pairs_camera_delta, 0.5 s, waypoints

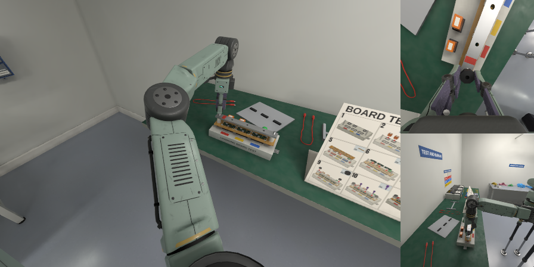R 91 -118 725, 0 75 66, -20 65 -73, 29. Base. Head 23 41. Camera 534, 0 -75 -66

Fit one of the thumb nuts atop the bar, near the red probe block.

position x=+3 y=+8 z=+8 grip=-28 | base forward=+0 left=+0 turn_left=+0.0
